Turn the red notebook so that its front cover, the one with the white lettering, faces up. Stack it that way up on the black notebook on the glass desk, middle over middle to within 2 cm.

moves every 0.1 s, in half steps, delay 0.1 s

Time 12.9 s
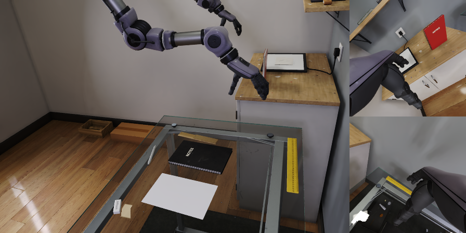C527 R555601478500600500593500464096t515488623i526605624m505606625r484606622l460602603e460549521 L574591676500600500407500536096t515512623i526395624m505394625r484394622l460398603e481504699

hold
B500497494
B500490479
B500481461
B501475451
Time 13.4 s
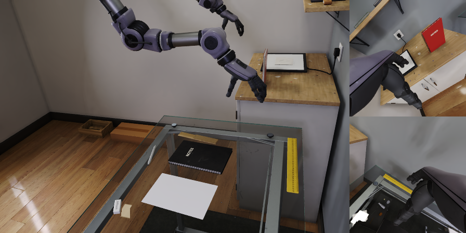C527 R550601471500600500592500460096t515488623i526605624m505606625r484606622l460602603e458549519 L577590668500600500408500540096t515512623i526395624m505394625r484394622l460398603e483504696

B501474451
B501480462
B500490479
hold
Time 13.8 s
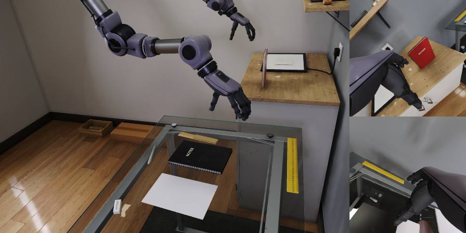C527 R532601446500600500586500448096t515488623i526605624m505606625r484606622l460602603e446549506 L585591638500600500414500552096t515512623i526395624m505394625r484394622l460398603e496505678

hold
hold
hold
hold
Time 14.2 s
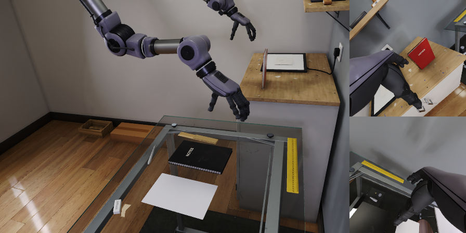C527 R532601447500600500586500448096t515488623i526605624m505606625r484606622l460602603e446549506 L585591639500600500414500552096t515512623i526395624m505394625r484394622l460398603e497504677

L512490481500496500500t500499500i500501500m500501500r500501500
L527482459500494500500t500496501i500504501m500504500r500504500l501503502
L540480437500492500500t500493501i499507501m500508500r501508500l501505503
L547484424500490500500t500491501i499509501m500510500r501510500l502508504
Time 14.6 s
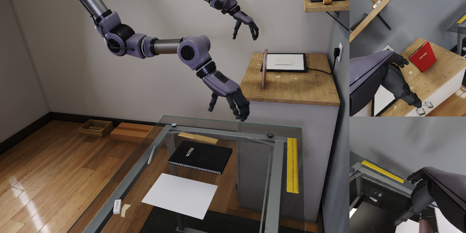C527 R532601447500600500586500448096t515488623i526605624m505606625r484606622l460602603e446549506 L590588631500600500412500548095t515508624i526399625m505398625r484398622l461401605e497514672

L555492415500490500500t500489500i499510500m500511500r501510500l502508504
L558500412501490499500t500489500i499510500m500511500r501510500l502509503
L553508416501490499500t500489500i499510500m500511500r501511500l502509502
L546518426500490500500t500489500i499510500m500511500r501511500l502509501
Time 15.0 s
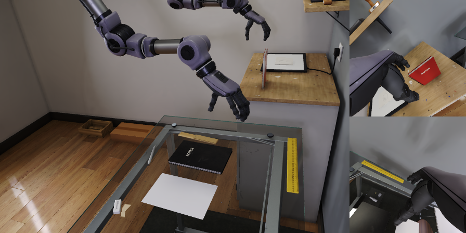C527 R532601447500600500586500448096t515488623i526605624m505606625r484606622l460602603e446549506 L602587612499600500409500541069t515495624i524412626m505412625r485411622l463412609e503536648

L534526445500490500500t500489500i499511500m500511500r501511500l501506500
L524528461501492499500t500495500i500501500m500501500r500505500l501504500
L511518482t501483498i500507499m500504499r500504500l501505500
Lt499500500i500502500m500502500l501503500
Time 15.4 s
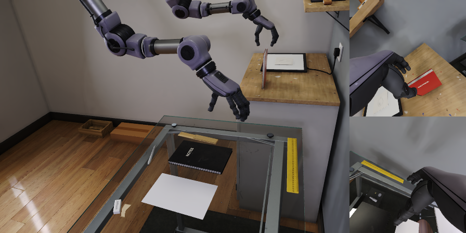C527 R532601446500600500586500448096t515488623i526605624m505606625r484606622l460602603e446549506 L607592603499600500407499536050t515484624i524419626m505419625r486420622l465419609e507542633

Lt500501500i500501500m500501500r500502500l501503500
Lt499505500i500501500m500502500l500501500
L499502501t500499500i500502500r500502500l500502500
L499518501t500496500i500505500m500505500r500505500l501505500
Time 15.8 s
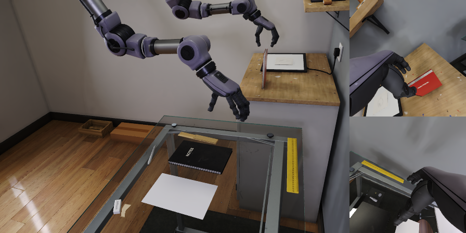C527 R532601447500600500586500448096t515488623i526605624m505606625r484606622l460602603e446549506 L607592604500600500407500536046t515483624i523423625m505422625r486422622l466422609e506542633

L499536501i500505500l501505500
L499540499t500496500i500505500m500504500r500505500l501505500
L500536500t500497500i499505500m500505500r500505500l501505500
L500532500t500497500i500505500r500505500l501505500
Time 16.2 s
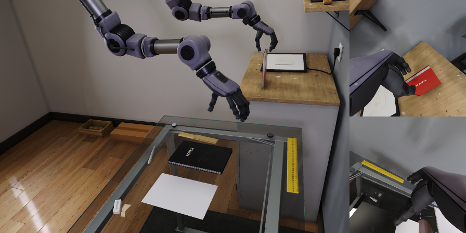C527 R532601447500600500586500448096t515488623i526605624m505606625r484606622l460602603e446549506 L607600604500600500407499536036t515479624i523429625m505427625r487428622l467429609e506543630

L500526500t500497500i500505500m500504500r500505500l501505500
L500520500t500497500i499505500m500505500r500505500l501505500
L500516500t500496500i499505500r500505500l501505500
L500512500i499506500m500504500r500505500l501505500
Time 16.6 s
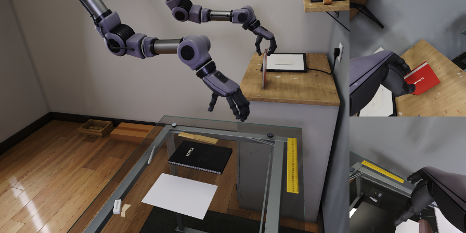C527 R532601447500600500586500448096t515488623i526605624m505606625r484606622l460602603e446549506 L607605604500600500407500536027t515476624i522435626m505433625r488435622l468435609e506544627

L500506500t500496500i499506500m500505500r500505500l501504500
Lt500496500i499506500r500505500l501505500
Lt500496500i499506500m500505500r500505500l501505500
Lt500496500i499506499m500505500r500505500l501505500
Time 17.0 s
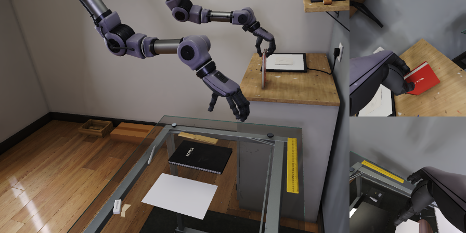C527 R532601447500600500586500448096t515488623i526605624m505606625r484606622l460602603e446549506 L607606604500600500407500536016t515471624i521442626m505438625r488441622l469441609e506544627

Lt500496500i499506499m500505500r500505500l501505500
Lt499500500i500503500m500505500r500506500l501505500
Lt500501500i500501500m500505500r500506500l501504500
Lm500505500r500501499
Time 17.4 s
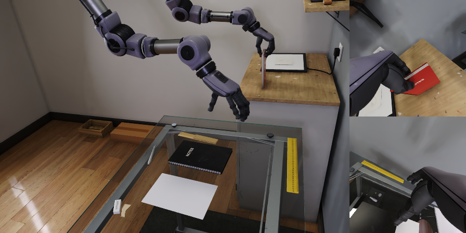C527 R532601447500600500586500448096t515488623i526605624m505606625r484606622l460602603e446549506 L607606604500600500407500536012t515472625i521445626m505444625r489446622l471447609e506544627

Lm500505500
L500498500t501490498i500505498m500501499r500502499l501503500
L499488499t502475492i499512495m500504497r500502499
L496476498500498500500t504463485i499518492m500507495r500504499
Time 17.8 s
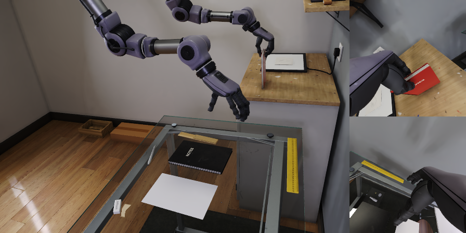C527 R532601447500600500586500448096t515488623i526605624m505606625r484606622l460602603e446549506 L607605604500600500407499536009t515470624i521446625m505446625r489447621l471449610e506544628

L497472497497492503500t504462482i498521490m500509494r500505498l500503499
L497478497495486507500t504463483i498523490m500510495l500503499
L497480497495480513500i498524489m500511495l500503499
L494480497495474515500
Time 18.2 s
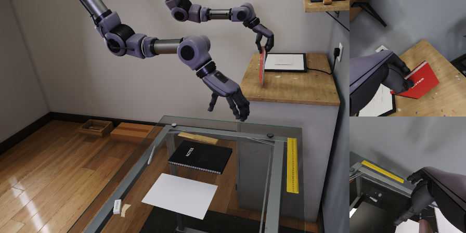C527 R532601447500600500586500448096t515488623i526605624m505606625r484606622l460602603e446549506 L606601603496600498404497529007t516468624i521445626m505447625r489448621l471451609e505544629

L492480494494470517500i498524488
L488484492494470517500
L485488489492470518500
L483490491493468520500
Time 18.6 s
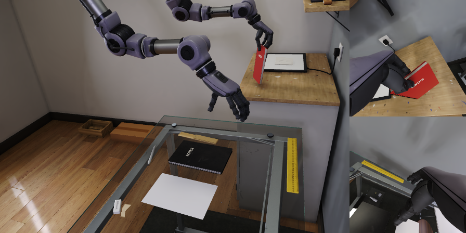C527 R532601447500600500586500448096t515488623i526605624m505606625r484606622l460602603e446549506 L602597601484598490401484505007t516468624i521446626m505447625r489449621l472451609e507544627

L481492491493468520500
L479494489494470517500
L477496486494470517500
L474498486492470518500
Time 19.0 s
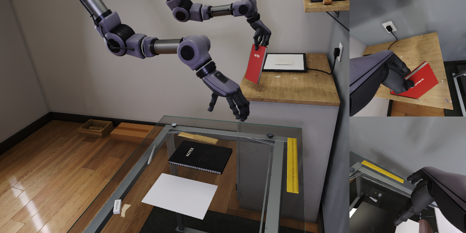C527 R532601447500600500586500448096t515488623i526605624m505606625r484606622l460602603e446549506 L597596598474594480406471483007t516468624i521446626m505447625r489449621l472451609e507544625

L474498486492470518500t503463482m500509495l499500500
L472502487493470520500
L471504483495470518500
L470504482494470517500
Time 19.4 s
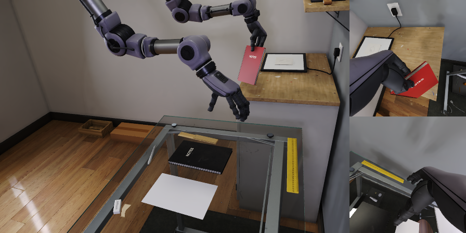C527 R532601447500600500586500448096t515488623i526605624m505606625r484606622l460602603e446549506 L592596595468590469415459467007t515468624i521446626m505447625r489449621l471451609e506545624

L465506483492470518500
L464508484492470518500
L464508481492470518500
L463510480493468520500
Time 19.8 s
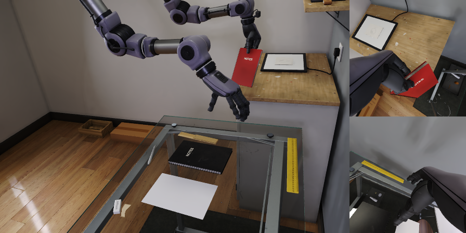C527 R532601447500600500586500448096t515488623i526605624m505606625r484606622l460602603e446549506 L583598590466583456433446449007t515468624i521446626m505447625r489449621l471451609e503547623

L461512481493468520500
L460512480492470518500
L457514480492470518500
L458514478492472518500
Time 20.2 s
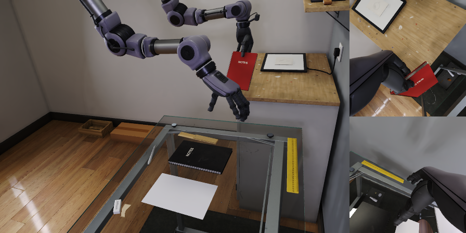C527 R532601447500600500586500448096t515488623i526605624m505606625r484606622l460602603e446549506 L574600585468576444454435439007t515468624i521446626m505447625r489449621l471451609e499549622

L464512481494474517500
L474508486494480511500
L486504494497490506500
hold
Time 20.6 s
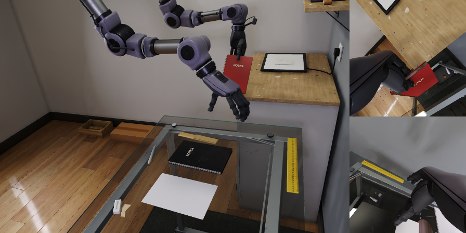C527 R532601447500600500586500448096t515488623i526605624m505606625r484606622l460602603e446549506 L568603582470571436469430436007t515468624i521446626m505447625r489449621l471451609e495551622

L501498499499500501500
hold
hold
Li498524487l499501500 B500493500
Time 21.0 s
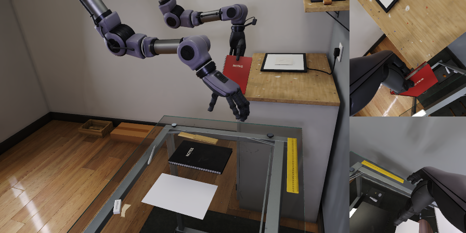C527 R532601447500600500586500448096t515488623i526605624m505606625r484606622l460602603e446549506 L568602582470571436470429436007t515468624i521446626m505447625r489449621l471451609e496551622

Ll499501500 B500481500
Ll499501500 B500467500
Ll499501500 B501455499
Ll499501500 B501447499
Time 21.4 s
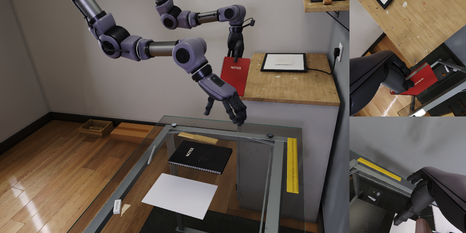C527 R525601436500600500585500448096t515488623i526605624m505606625r484606622l460602603e439549495 L562602571470571436470429436007t515469624i521447625m505447625r489449621l471451609e489551612

Ll499502499 B501440499
Ll499502499 B500438499
Ll499501500 B500439499
Ll498500500 B501444499
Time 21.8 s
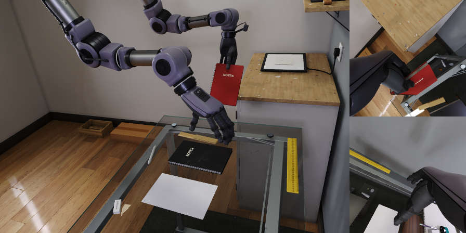C527 R511601412500600500585500448096t515488623i526605624m505606625r484606622l460602603e425549472 L548603547470571436470429436007t515469624i521447625m505447625r489449621l472451609e476551588

Lm500508496l498500500 B501451499
Ll498501500 B501460500
Ll498501500 B500472500
Ll498501500 B500486500
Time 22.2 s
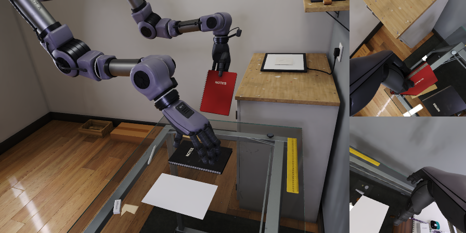C527 R502601396500600500585500448096t515488623i526605624m505606625r484606622l460602603e416549456 L539603531470571436470429436007t515469624i521447625m505447625r489449621l471450609e467551573

Ll498502499
Ll498502500
Ll498501500
Li498524488l498501500
